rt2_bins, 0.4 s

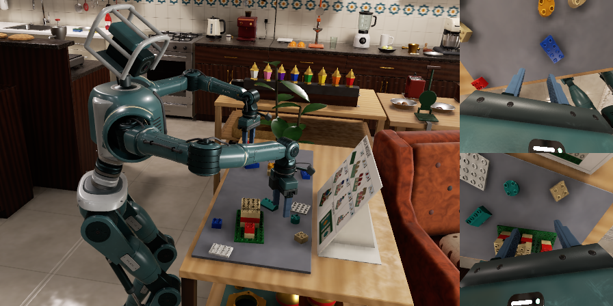R 513 -346 103, 0 0 -100, 13 -99 0, 70. L 535 217 105, -1 0 -100, -72 -70 1, 46. Base. Camera 93 -1508 811, 19 90 -39, 98 -19 3

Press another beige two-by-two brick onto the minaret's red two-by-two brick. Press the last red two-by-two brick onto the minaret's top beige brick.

0 164 91 110 128 128 181 147 139 175 123 127 128 72 149 128 128 128
